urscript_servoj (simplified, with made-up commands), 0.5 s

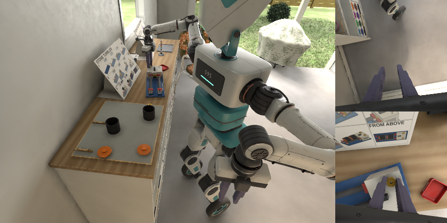R joints 60 122 -76 93 -75 77 20, 176 -669 95, 0 1 -100, -75 -66 0, 23. L joints 98 88 -79 115 -81 107 -96, 341 430 178, 0 0 -100, -82 58 0, 32. Torso joints 372. Base. Camera 640 590 750, -34 -69 -64, -90 43 2
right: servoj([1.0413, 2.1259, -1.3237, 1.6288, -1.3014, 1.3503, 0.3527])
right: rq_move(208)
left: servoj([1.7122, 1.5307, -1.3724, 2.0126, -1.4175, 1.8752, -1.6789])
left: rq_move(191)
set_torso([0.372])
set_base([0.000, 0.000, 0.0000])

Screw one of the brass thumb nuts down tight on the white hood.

right: servoj([0.9624, 2.1420, -1.2990, 1.6334, -1.2611, 1.3020, 1.3434])
right: rq_move(255)
left: servoj([1.7132, 1.5313, -1.3714, 2.0135, -1.4165, 1.8765, -1.6782])
set_base([0.000, 0.000, -0.0003])
